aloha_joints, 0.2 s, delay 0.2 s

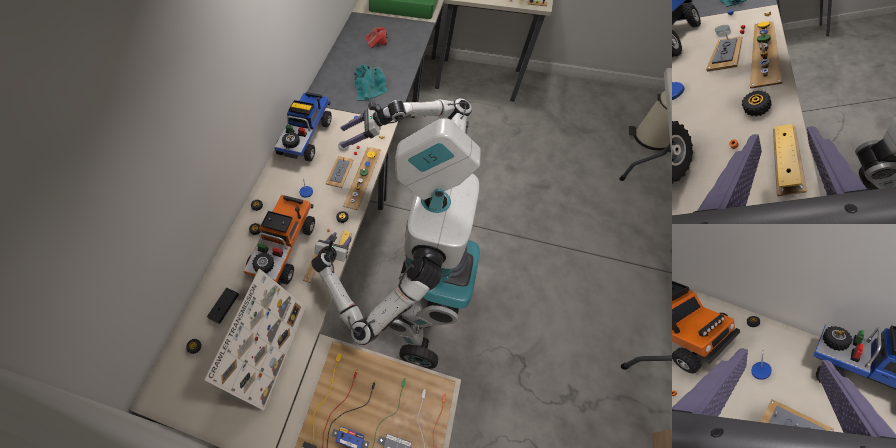R joints 96 89 -74 125 -99 53 24, 518 -325 1123, 81 26 -53, 31 -95 0, 90. L joints 34 38 -41 104 -87 67 -52, 427 25 871, -2 -82 -57, -100 2 0, 58. Torso joints 334. Base. Camera 45 903 2441, 23 -50 -84, -95 -32 -7
[0.594, 0.668, -0.717, 1.823, -1.521, 1.176, -0.908, 0.46, 1.668, 1.561, -1.296, 2.184, -1.720, 0.917, 0.417, 0.70, 0.334, 0.000, 0.000, 0.000]

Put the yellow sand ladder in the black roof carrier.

[0.555, 0.625, -0.756, 1.770, -1.569, 1.122, -0.954, 0.46, 1.668, 1.561, -1.296, 2.184, -1.720, 0.917, 0.417, 0.70, 0.334, 0.000, 0.000, 0.000]
